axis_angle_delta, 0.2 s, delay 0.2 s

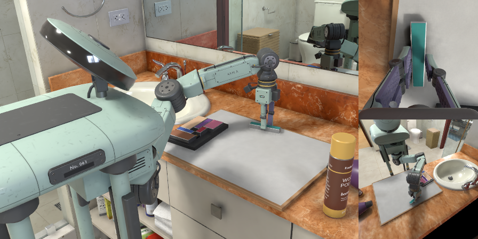R 800 -17 39, 0 0 -100, -96 -29 0, 22. Base. Camera -269 -825 673, 57 71 -42, 76 -65 -6

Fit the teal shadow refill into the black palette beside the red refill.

position: -0.4 0.2 2.1; rotation: 0.01 0.05 -1.00 2.0; gripper: 1.4
base: 0.0 0.0 0.0
